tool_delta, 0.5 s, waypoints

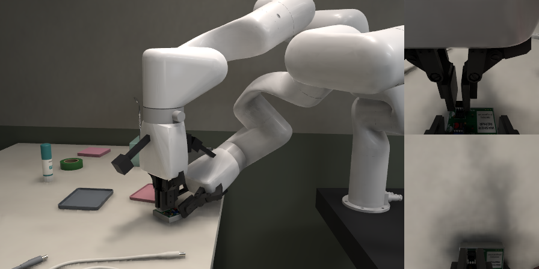R -72 292 762, 0 100 0, -67 0 74, 8. L -48 321 802, -68 39 -62, -67 0 74, 54. Camera 347, 0 22 98, 100 0 0

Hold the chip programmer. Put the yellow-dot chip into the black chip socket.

R500500510500500500492 L499500500500500500490
